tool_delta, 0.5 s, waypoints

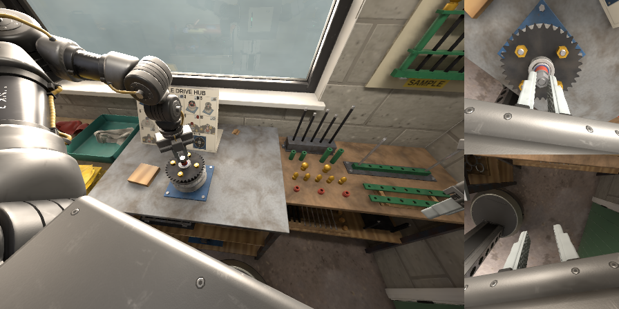R 478 353 136, 0 100 0, 98 0 18, 39. L -185 440 371, 0 100 0, 90 0 43, 18. Base. Head 22 49. Camera 604, 0 75 66, 100 0 0

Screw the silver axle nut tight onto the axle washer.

R500500500 L500500499500500544515 B500500500
